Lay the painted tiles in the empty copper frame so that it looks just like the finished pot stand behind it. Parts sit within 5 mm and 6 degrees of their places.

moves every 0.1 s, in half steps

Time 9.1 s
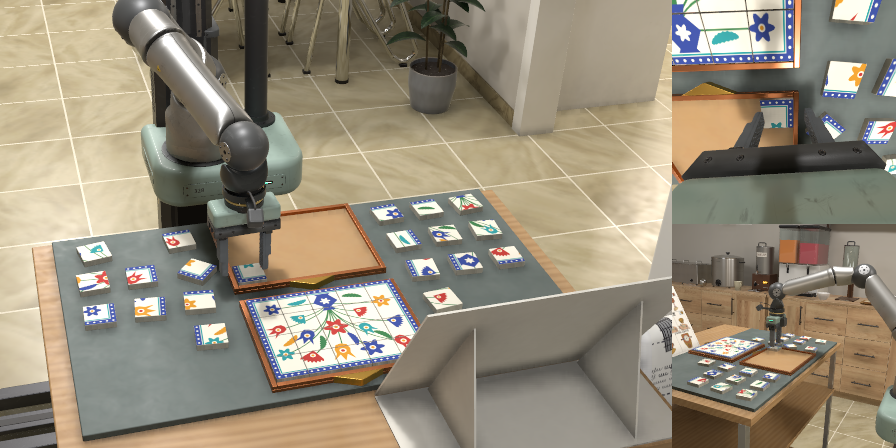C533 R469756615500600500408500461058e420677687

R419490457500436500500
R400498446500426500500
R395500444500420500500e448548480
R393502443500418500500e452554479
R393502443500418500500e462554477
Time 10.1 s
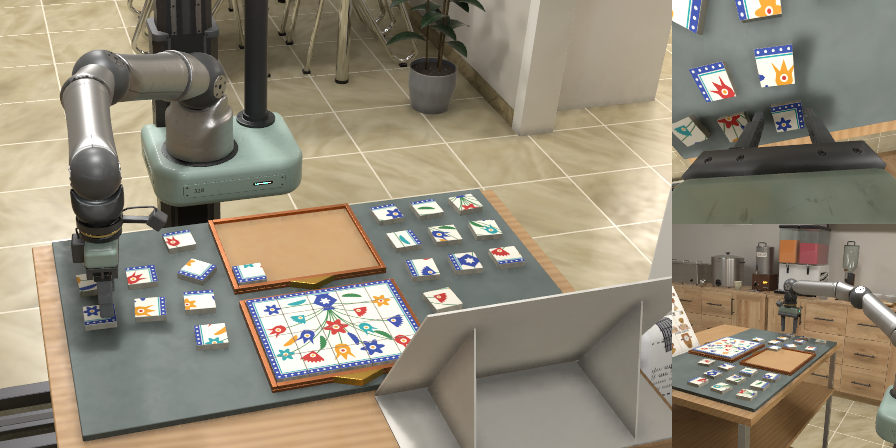C533 R417756587501600500521500402058e403702676

R485506488499486503500
R497502497
hold
hold
R502512499
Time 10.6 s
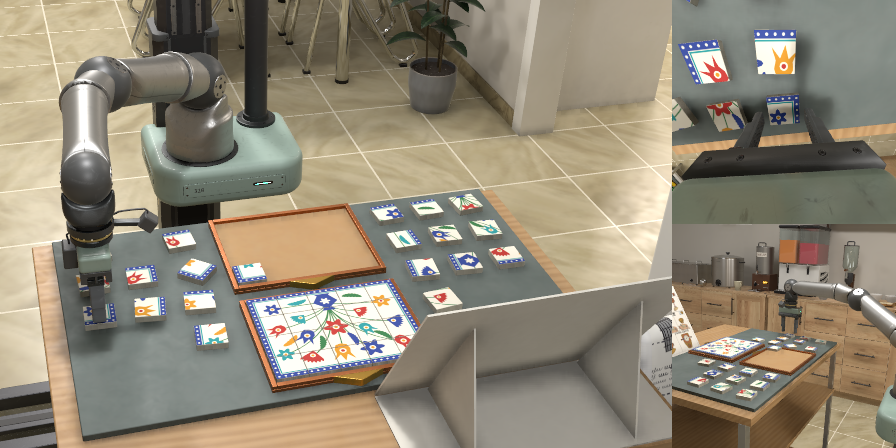C533 R415757586500600500527500404058e404703676

R503522501
R501522502
R500512500
R500506500
R500502500500500500480
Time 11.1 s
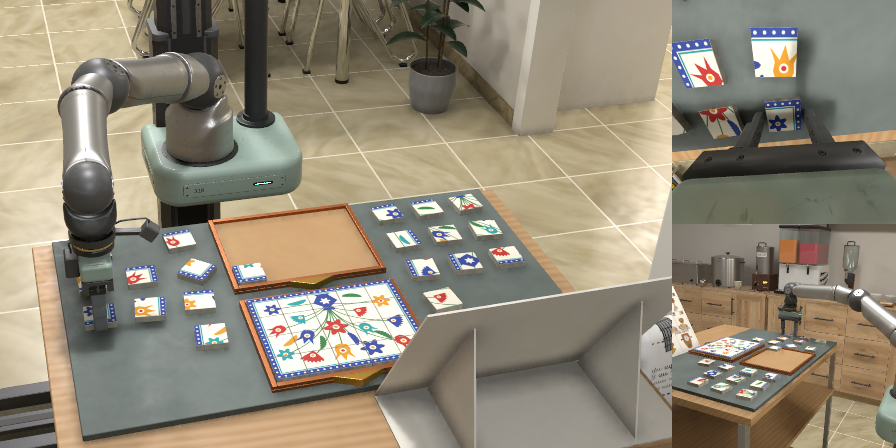C533 R415761586500600500527500404058e403704676

hold
hold
hold
R502498499
R500488500
R501478502500502500500
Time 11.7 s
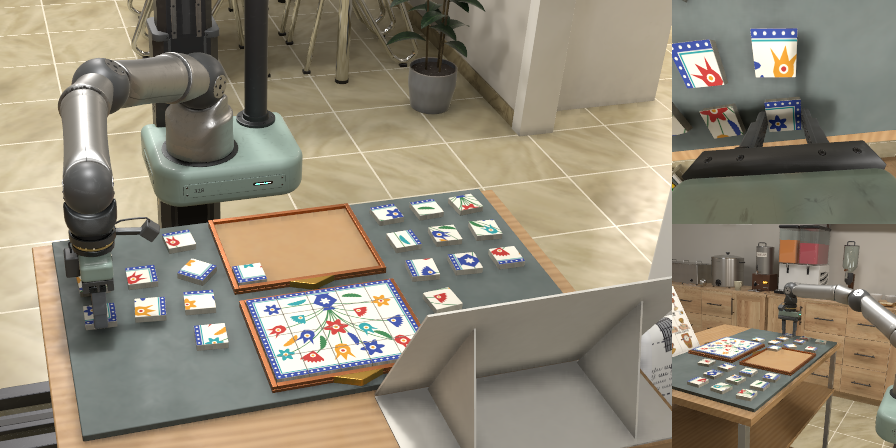C533 R415760586500600500527500404048e403704676

R505468509500512500500
R516464520500526500500
R527470541500554500500e479454531
R540484560500580500500
R548492570499594498500
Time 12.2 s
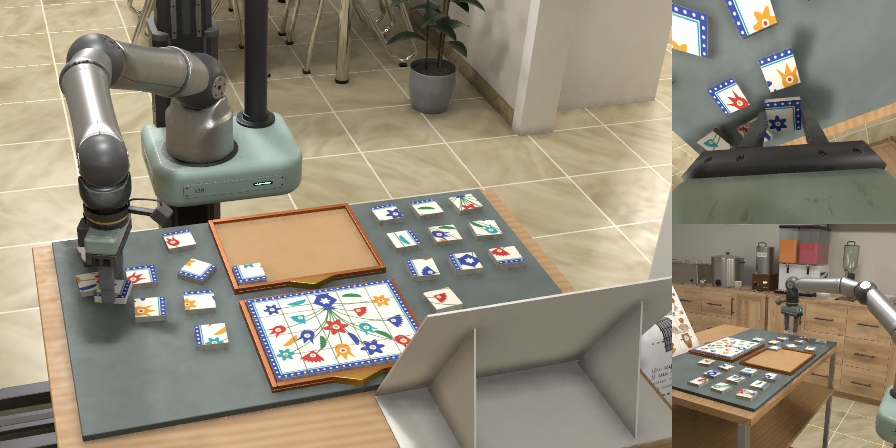C533 R421753595499600499487499401048e400693683

R552496575501600497500
R553500577502602499500e505432549
R555500576502604499500e515434550
R553500577500604500500e526434550
R553500577500604500500
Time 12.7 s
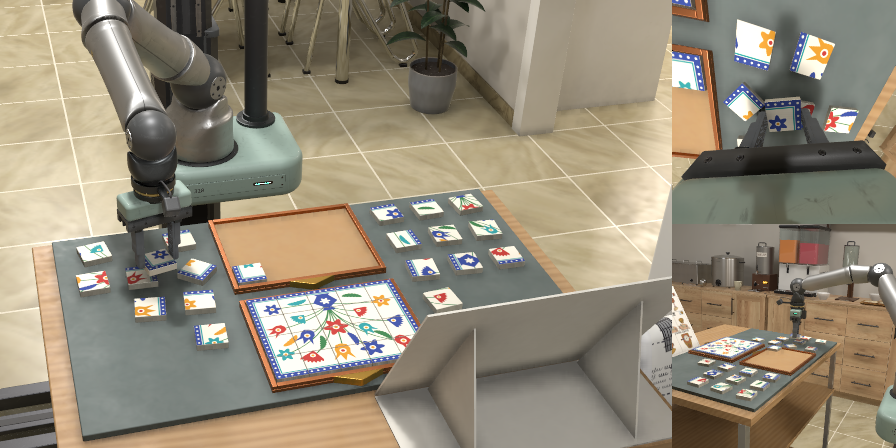C533 R436753616499600500410499456048e402673697

R553498577501604497500
R552498575501602497500
R552500575500602500500e550448552
R555502576500604500500e552452552
R552504575500604500500e555458553
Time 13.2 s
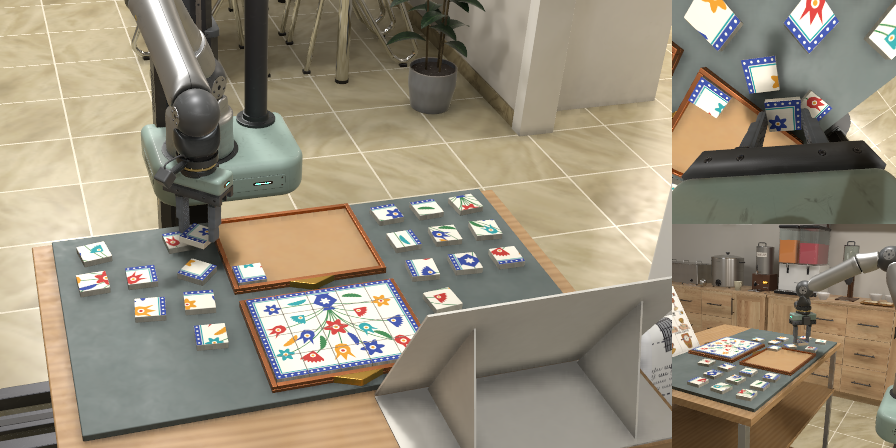C533 R451753637500600500414500551048e416657712

R551506571500600500500e553464549
R543508561502584499500e542474540
R534508547501566497500e530482530
R519508529500540500500
R508506512500516500500
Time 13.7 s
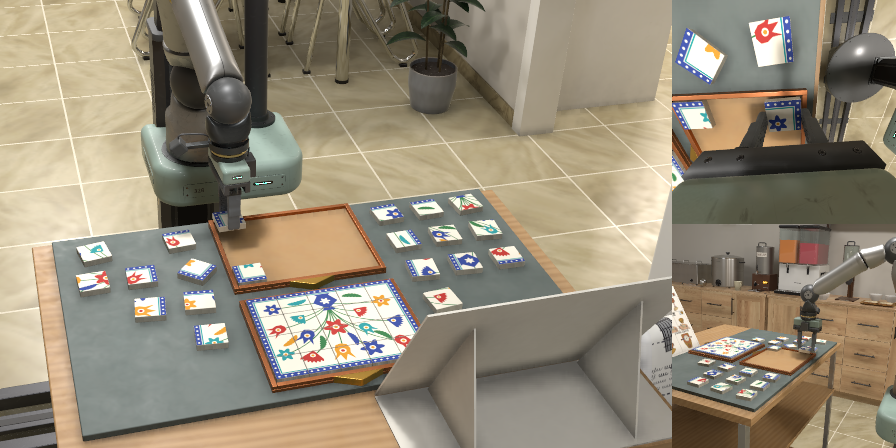C533 R461755652500600500468500595048e427651722

hold
hold
hold
R500504500
R501510502
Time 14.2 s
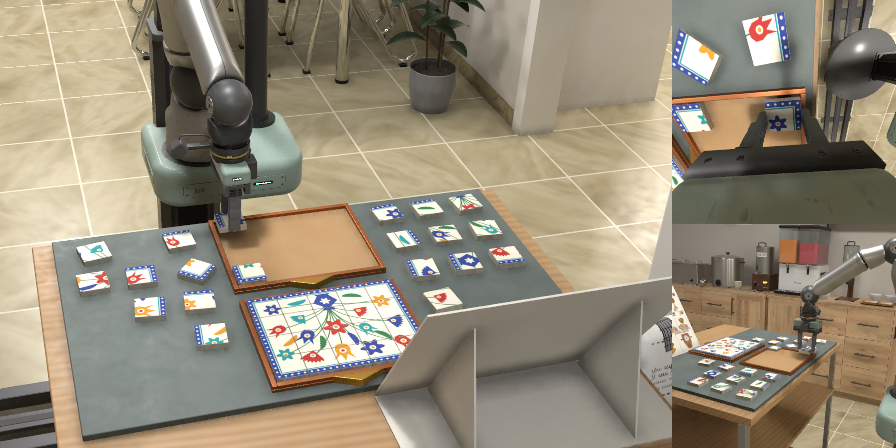C533 R461756652500600500469500595048e427651722

R501514502
R500514500
R498512501
R496508501
R498504501
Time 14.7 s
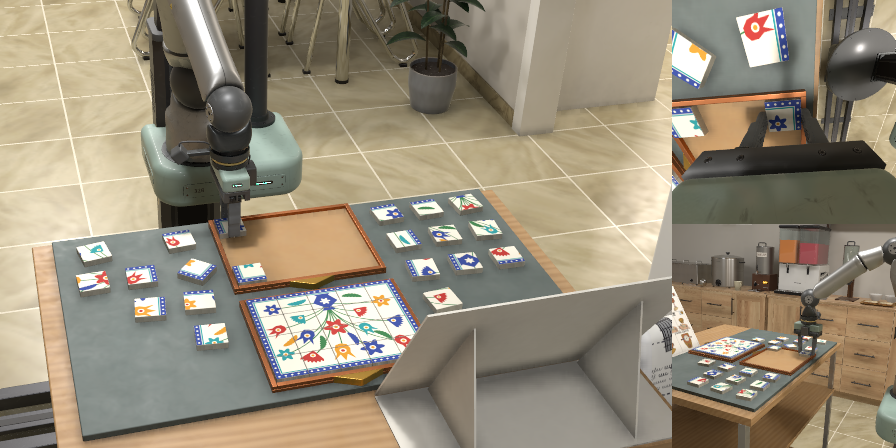C533 R461760652500600500469500595048e427651720

hold
hold
R500500500500500500510
hold
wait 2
R498498501
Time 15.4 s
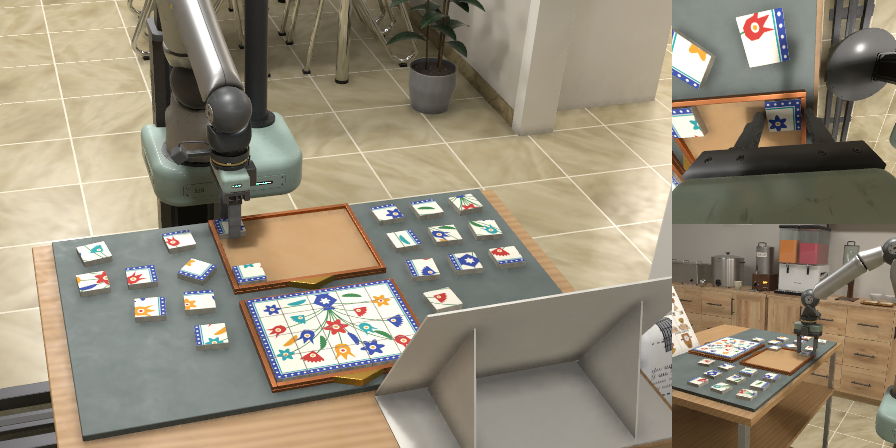C533 R461760652500600500469500595058e427651720

R498490501
R492482496
R481478490500498500500
R458482479500496500500
R431490467500492500500
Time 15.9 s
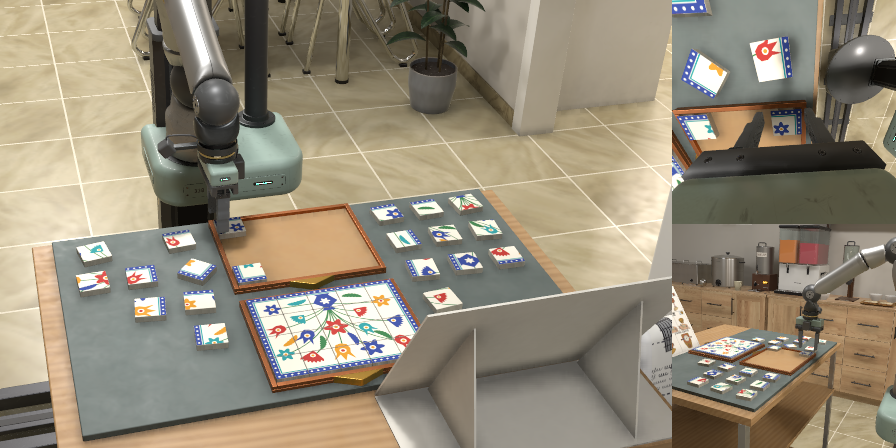C533 R454755649500600500467500594058e426651722

R420500460500492500500
R425506463500492500500e464514481
R446508474e471514485
R472508487501498502500e486508490
R492504494
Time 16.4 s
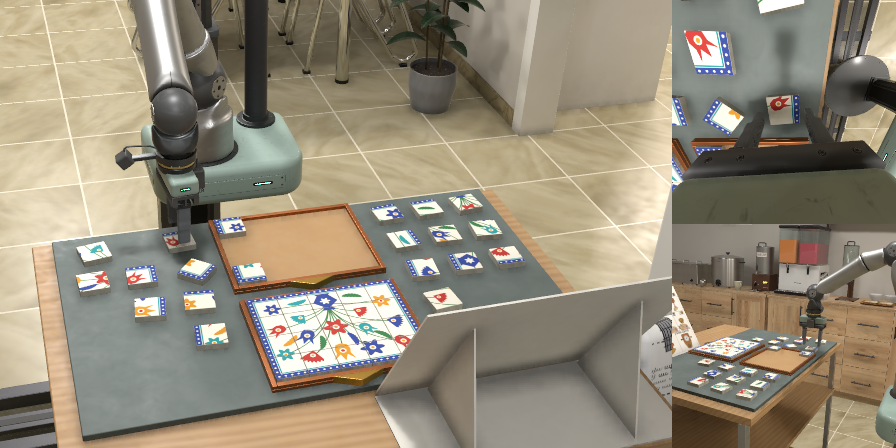C533 R440757642500600500462500592058e418654718

hold
hold
hold
R501514502
R501524502
R500522500
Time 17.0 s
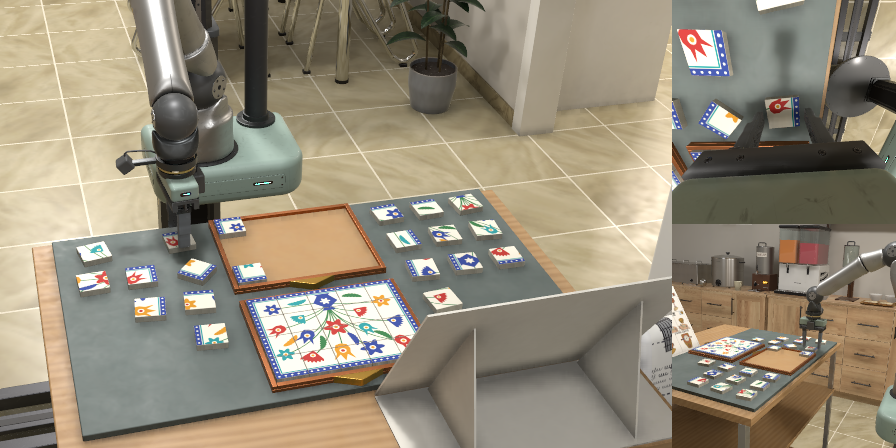C533 R440759642500600500462499593058e418654717

R499512498
R499506498
R500502500499498498480
hold
R500500500500500500500
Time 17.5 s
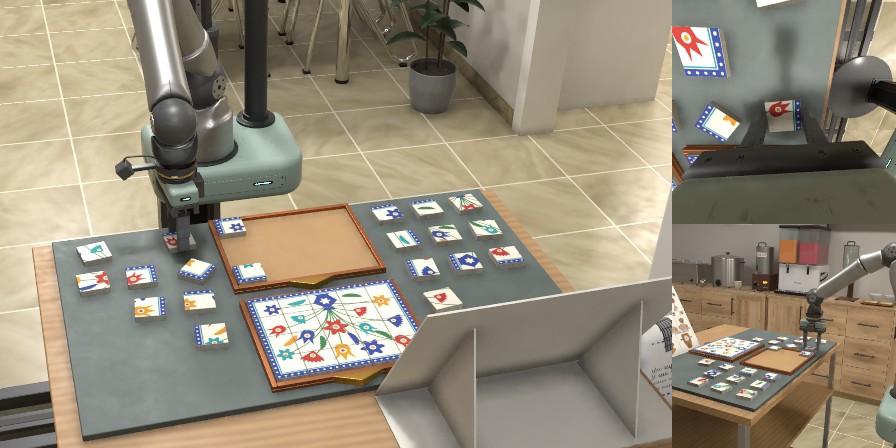C533 R439761642500600500461500592048e417655716

hold
R500498500
R500490500
R500478500500498500500
R506468500500488500500
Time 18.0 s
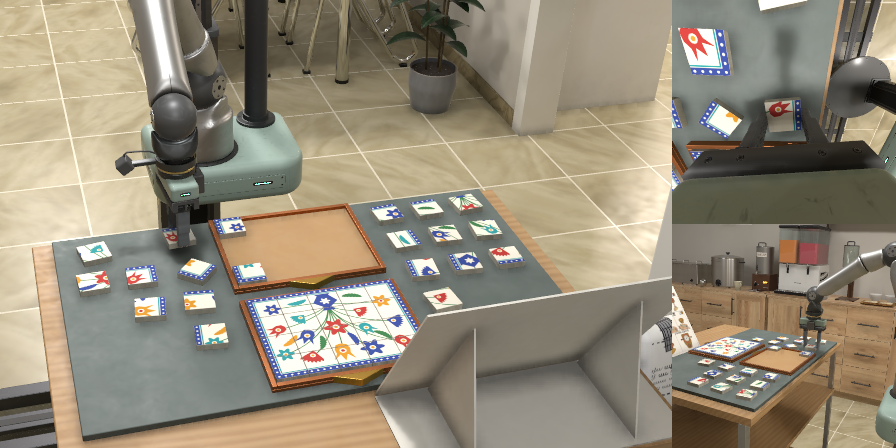C533 R440758642500600500460500592048e418654717

R516462498500474500500
R534472499500448500500
R548486498500422500500e492506490
R556494495500408500500e486512479
R558500496500402500500e488516472
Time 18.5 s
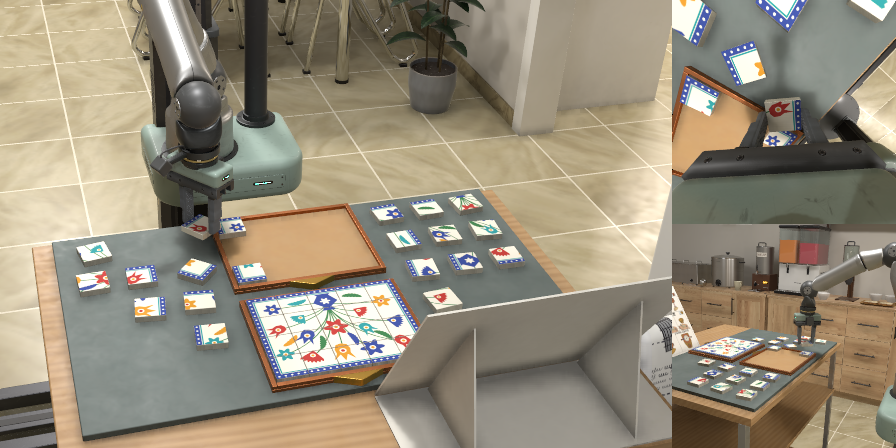C533 R451753641500600500412500548048e417655716

R561506498500400500500e489520468
R558508496500402500500e490524465
R550510497500418500500e491522467
R540510499500436500500
R523508498500462500500
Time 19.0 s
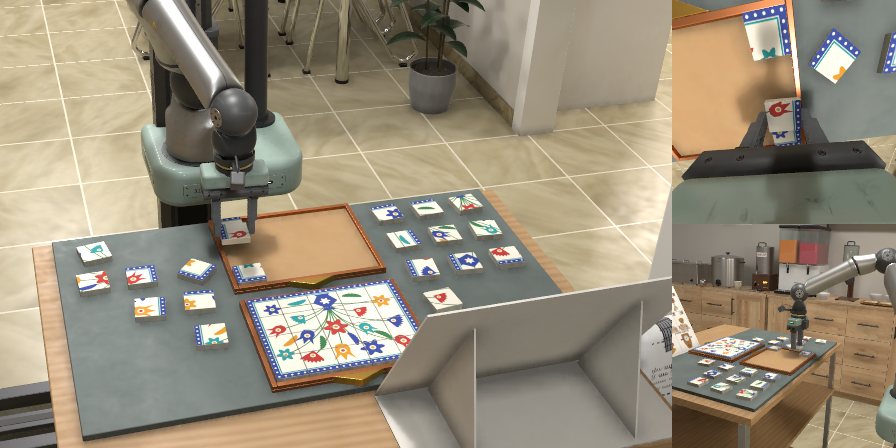C533 R465755641500600500404500473048e415660707

R510506499500484500500
hold
hold
hold
R500504500
R500510500
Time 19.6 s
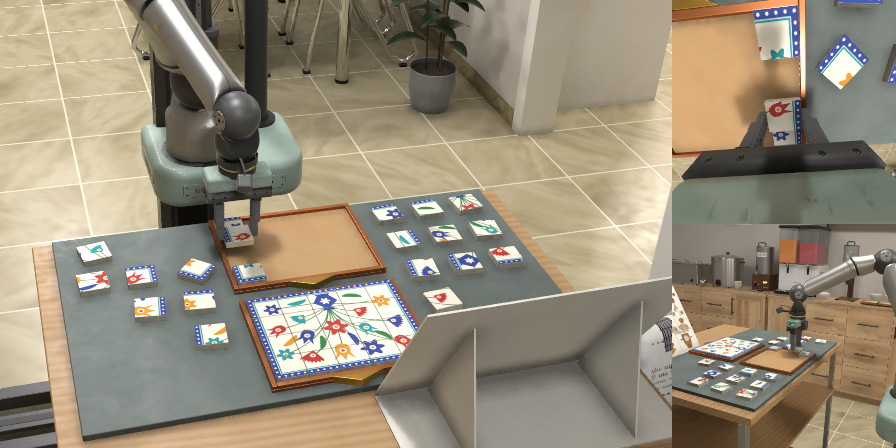C533 R465756640500600500405500469048e415661706

R498514501
R499516503
R499514503
R496508501
R496504501
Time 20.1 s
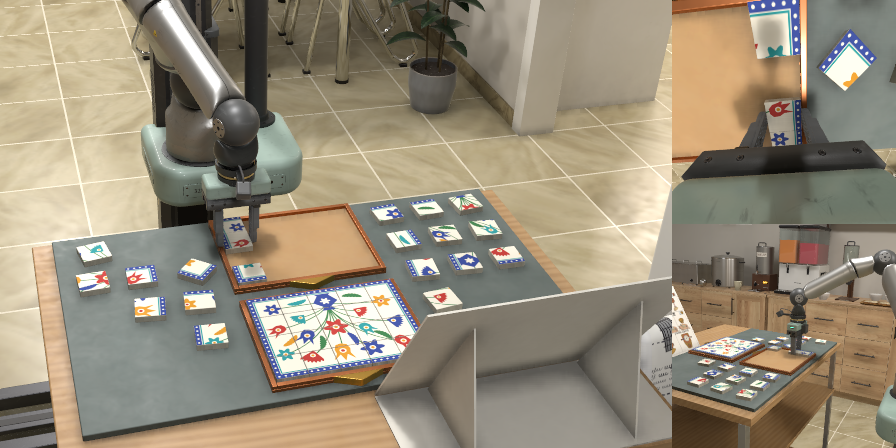C533 R465760641500600500405500470048e415662705

hold
hold
R500500500500500500510
hold
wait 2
R500496500
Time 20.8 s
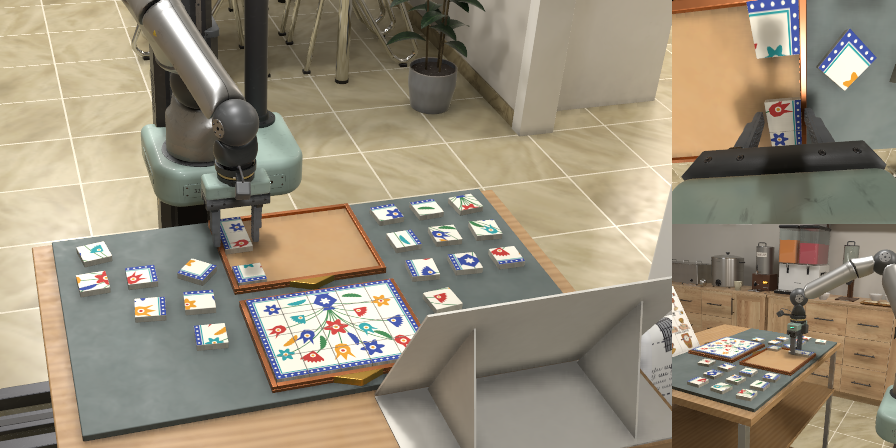C533 R465760641500600500405500470058e414662705

R500490500
R495484493500506500500
R486478479500518500500
R470482458500540500500
R454490431500566500500e498518475
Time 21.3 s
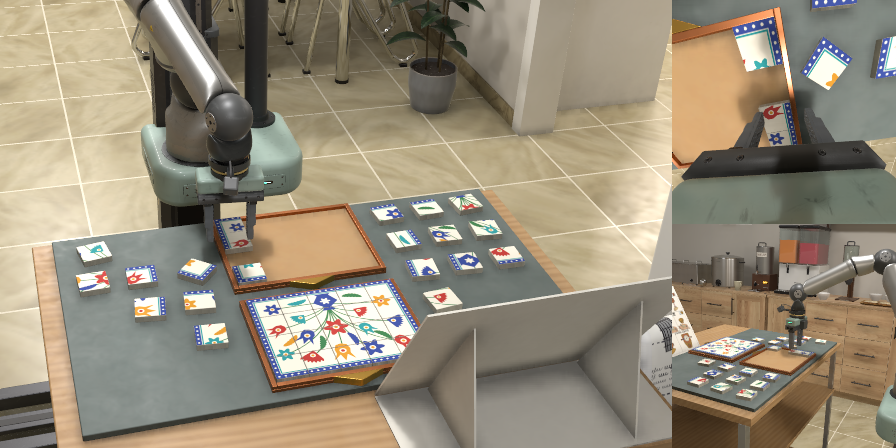C533 R461755636500600500401500485058e415662705

R447500421500576500500e496528465
R449506427500570500500
R464508447500552500500
R482508473498526501500
R494504489498510501500
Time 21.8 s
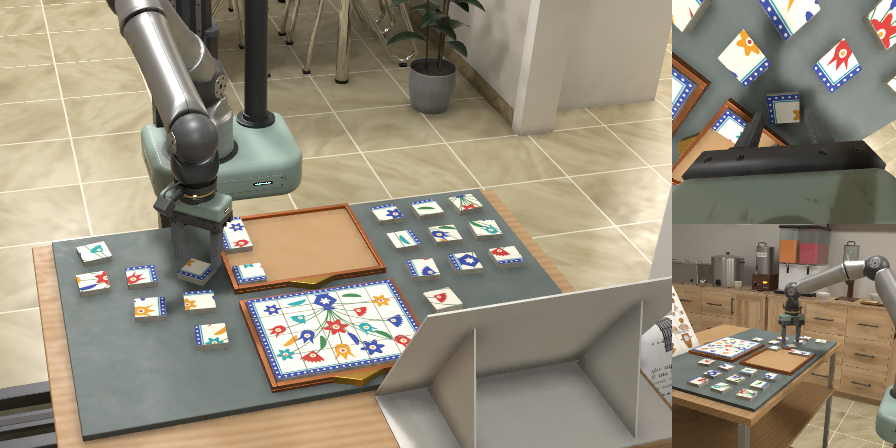C533 R450757620500600500408500538058e415668697

hold
R500502500
hold
hold
R500512500
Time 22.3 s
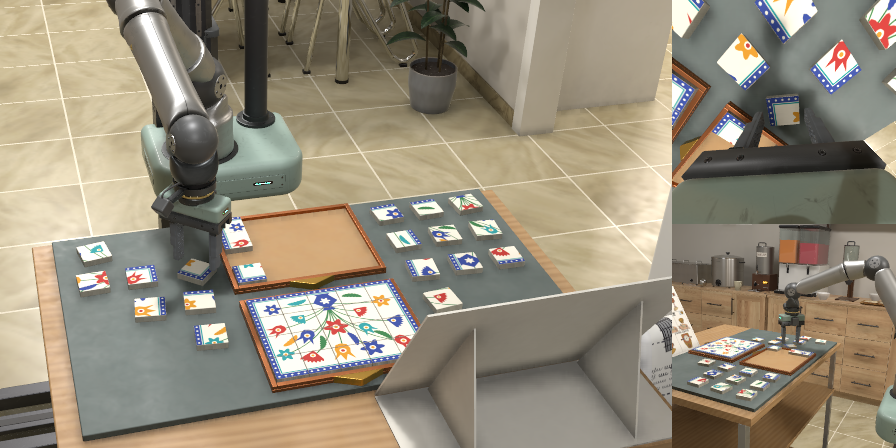C533 R450757619500600500408500540058e415668697

R500524500
R500522500
R500512500
R500506500
R500502500500500500480
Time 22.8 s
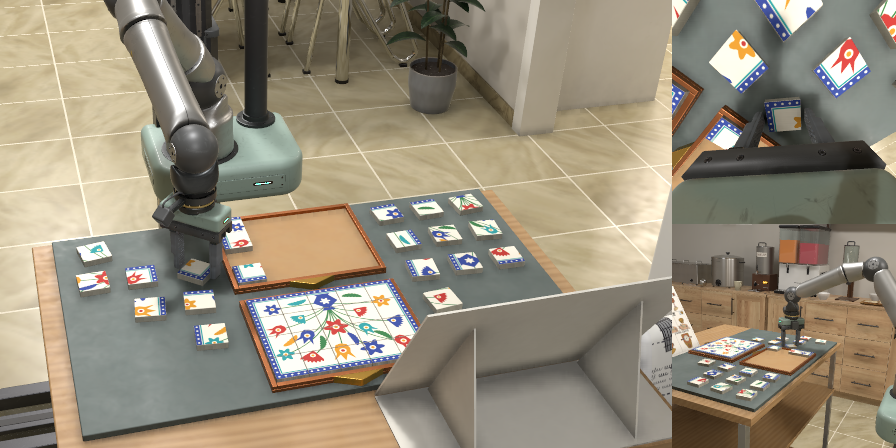C533 R450761619500600500408500539058e415669696

hold
hold
hold
R500498500
R500488500
R503478501500498500500
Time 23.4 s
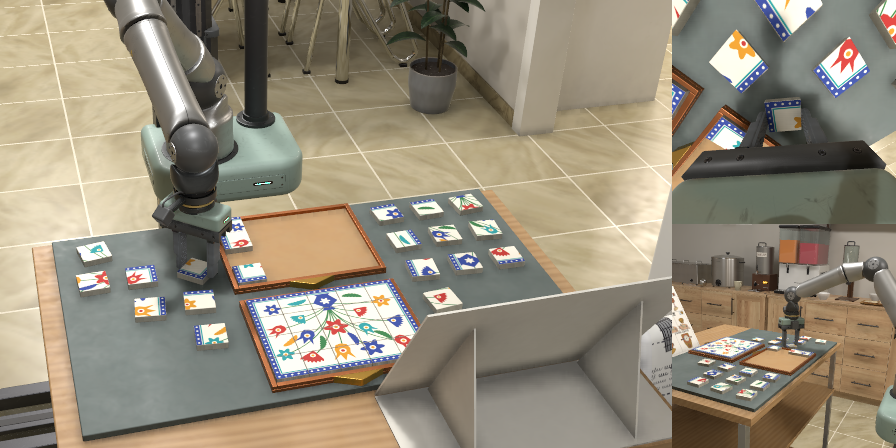C533 R450760619500600500408500539048e415669696

R512468509500488500500
R524464519500472500500
R548472540500446500500e498484520
R569484558500422500500e498486518
R582494569500408500500
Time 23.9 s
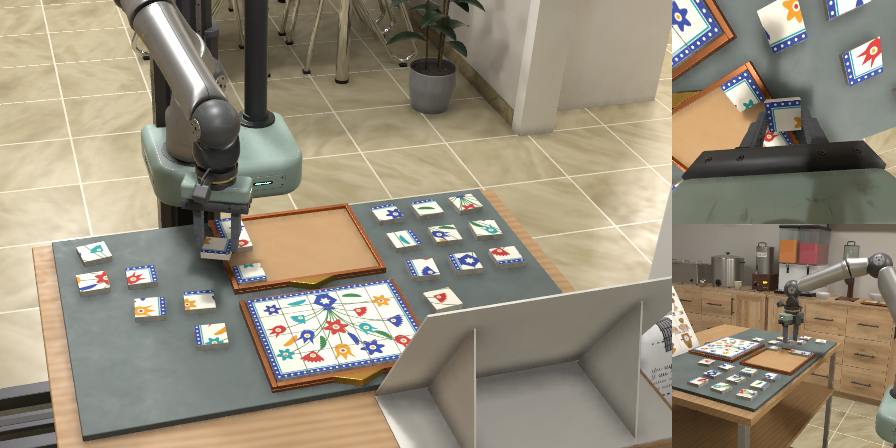C533 R460753628500600499400500500048e416665701

R589498572502402499500
R592500574502398499500e506498500
R590500574500398500500e506504492
R590500574500400500500e510508486
R590502574502398499500e516512479
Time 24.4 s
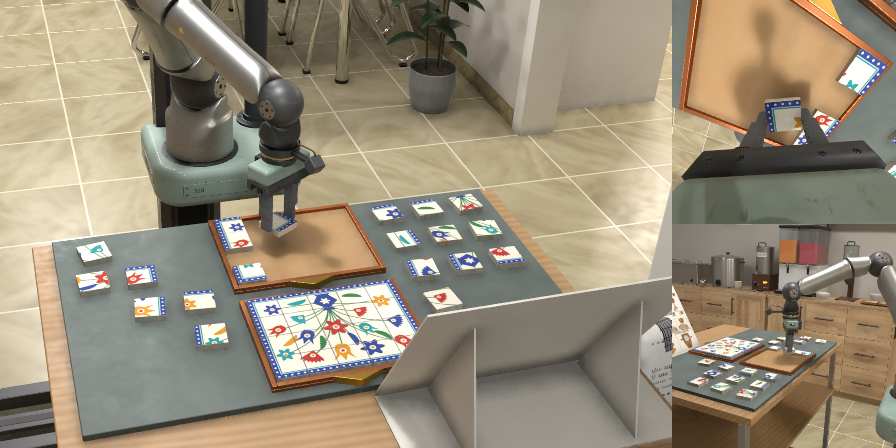C533 R485753648500600499444499417048e418664701

R589506572502398499500e520518472
R587508571500402500500e525524468
R574510561500418500500e527524467
R555510548500436500500e524522472
R533508527500462500500
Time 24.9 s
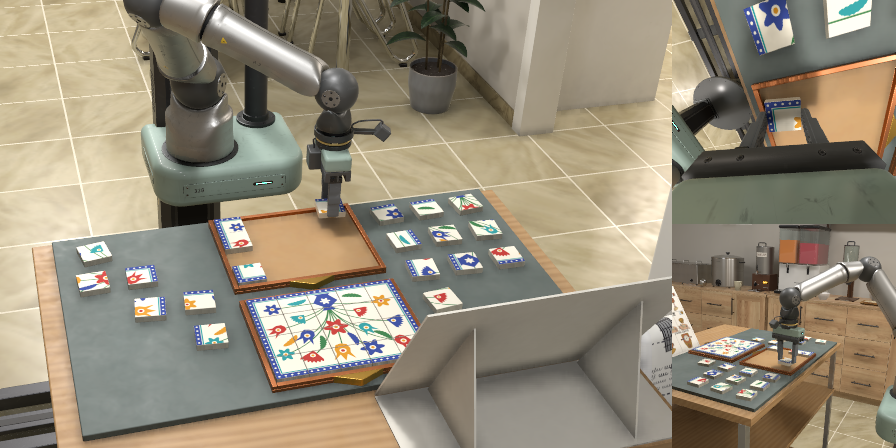C533 R507755666500600500524500403048e425670693

R514506510502486499500
R503502501502496499500
hold
R500500500
hold
hold
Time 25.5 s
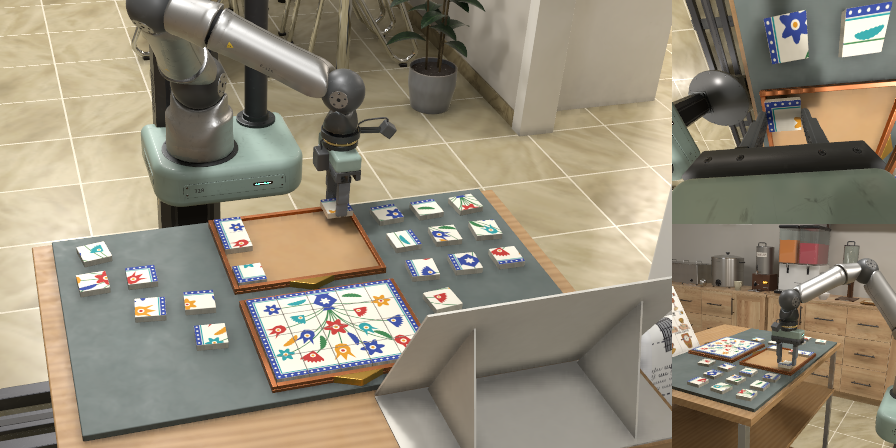C533 R509756667500600500531500405048e426671692

R499504498
R499508498
R500514500
R501516502
R501512504
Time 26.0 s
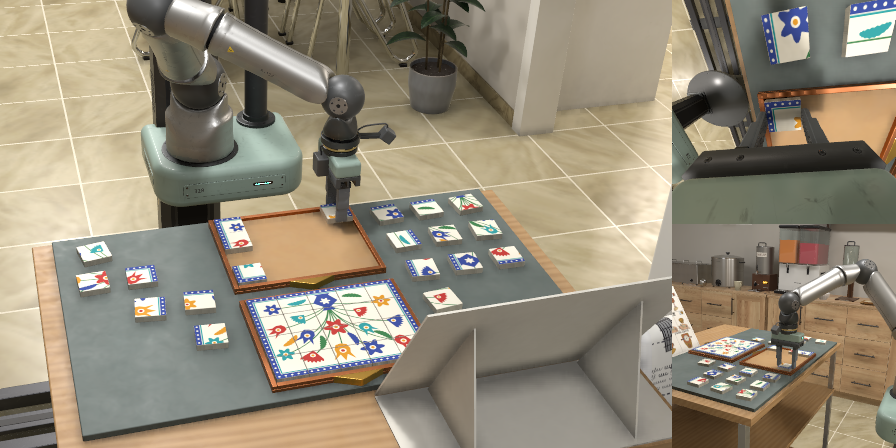C533 R509759667500600500531500405048e426672691

R501508504
R501506502
hold
hold
R500502500500500500510
hold
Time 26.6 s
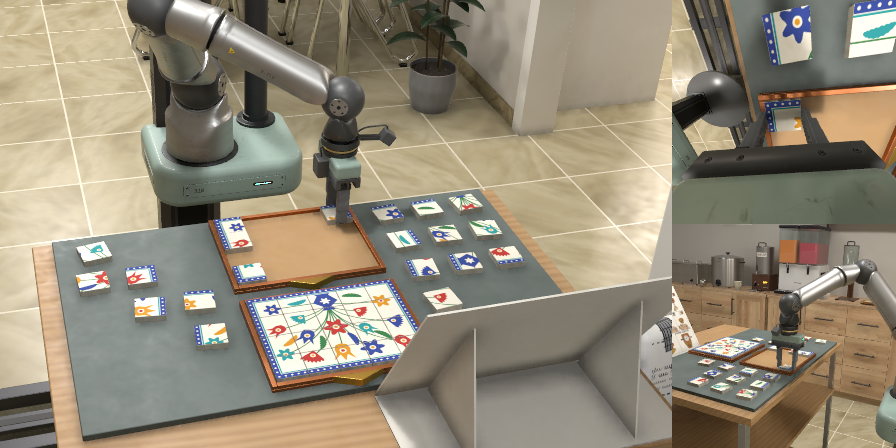C533 R509760668500600500531500405053e426672691

hold
R500500500
R500496500
R500490500
R507482502
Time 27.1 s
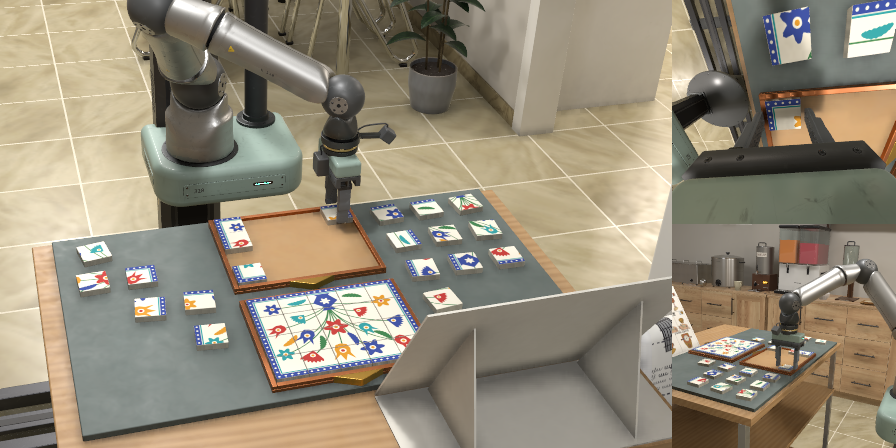C533 R509758668500600500531500405058e426672691

R518478504
R540480511500498500500
R567488516
R586496521500498500500e570518482
R595498524500496500500e580526480
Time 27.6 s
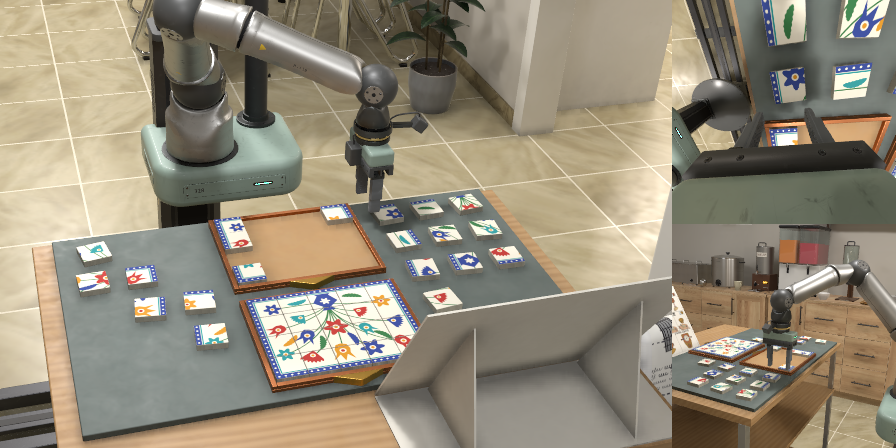C533 R526755672500600500532500405058e437673689

R600502524e586526485
R602506523500496500500e590530489
R590508521e582528497
R574508518499498498500e566524500
R551506512499498498500e544518499
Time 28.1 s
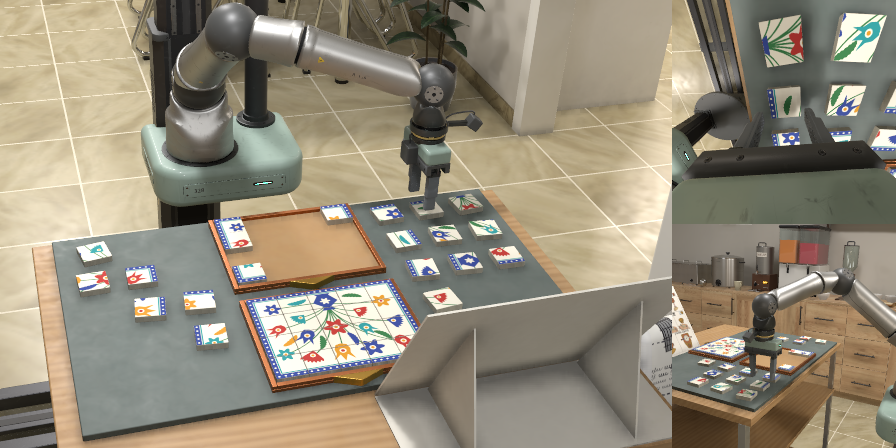C533 R550756677500600500535500406058e460681687

R525506504e522510501
R507502502e506504500
R501500502
hold
hold
hold
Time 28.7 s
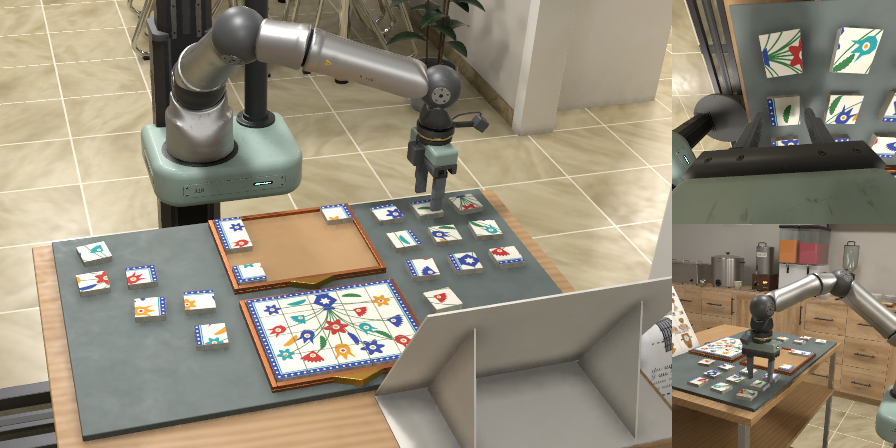C533 R552757678500600500535500406058e463682687

R499512498
R499524498
R500522500
R500512500
R499506498
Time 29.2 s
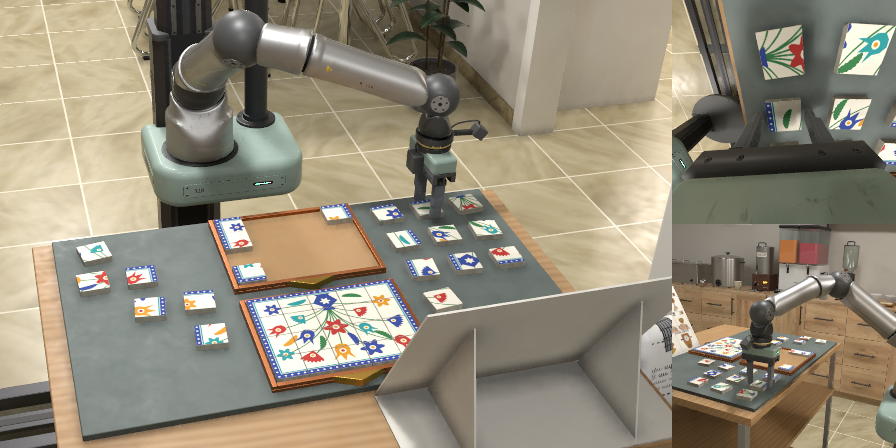C533 R552761678500600500535500406058e463683686

R499502498500500500480
R500500500
hold
hold
R500498500
R500490500
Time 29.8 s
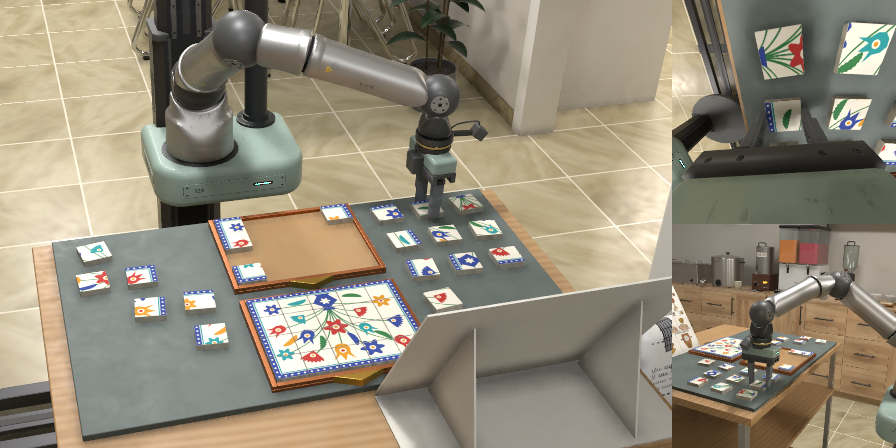C533 R551761678500600500535500406048e463683686

R497478499
R486468496
R465464491
R430472482500502500500e435472502
R400484474e408468503
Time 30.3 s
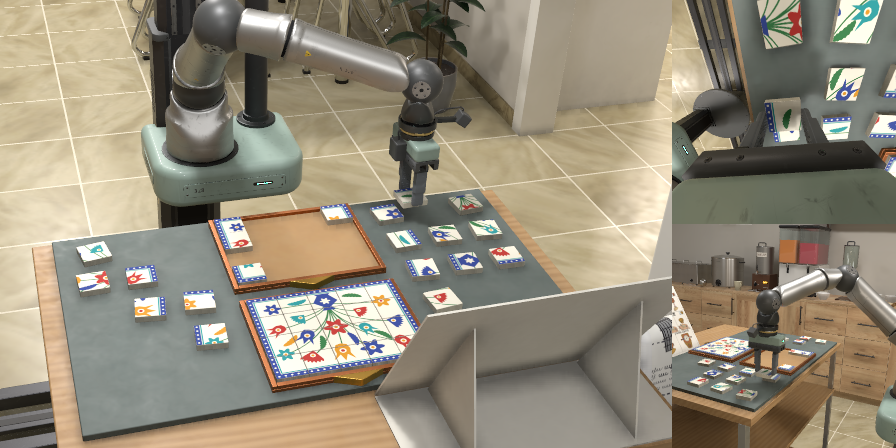C533 R540753675500600500534500406048e455678687

R380494468500504500500e395468510
R376498467e393472515
R374504466501504502500e395476520
R376508467501504502500e401482525
R394510472e417490523
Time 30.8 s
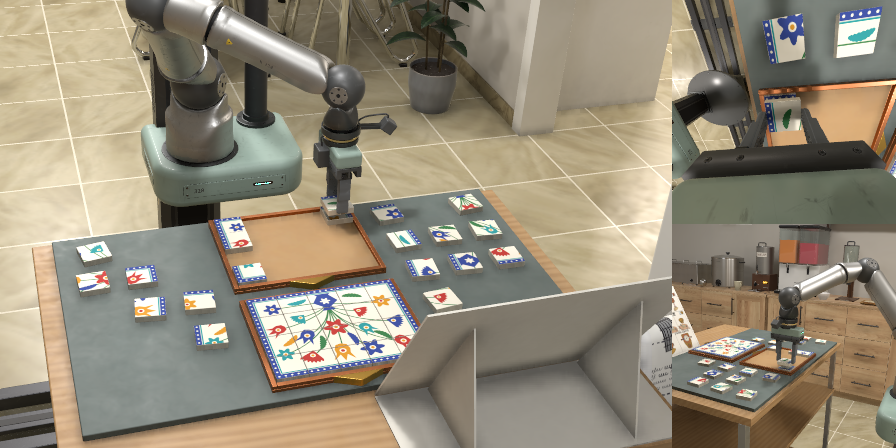C533 R506754666500600500531500405048e425671692

R418510478500502500500e438494518
R453508487
R481506494
R496504499501500502500
hold
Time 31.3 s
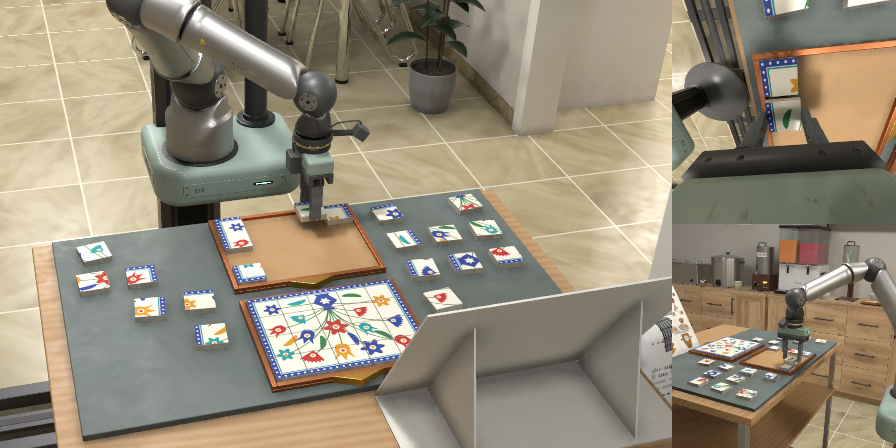C533 R497756663500600500531500405048e416670695

hold
R502504499
R502508499
R500512500
R501514502
R501514504
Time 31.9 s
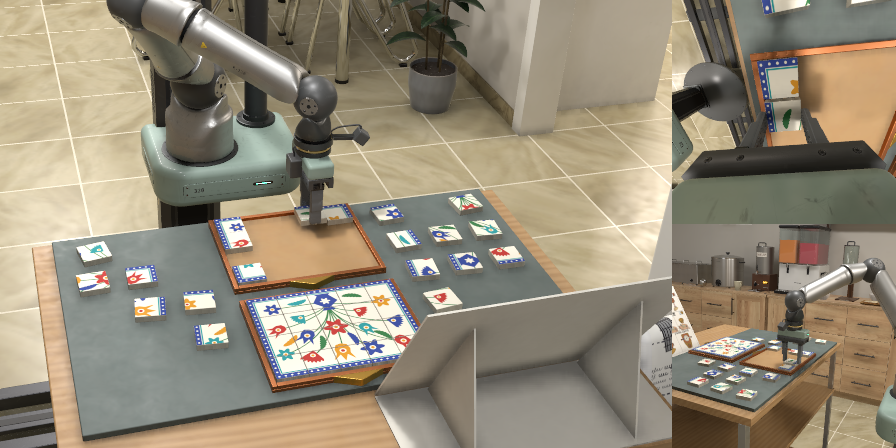C533 R497758663500600500530500405048e417670694

R501510504
R501504502
hold
hold
R500500500500500500510
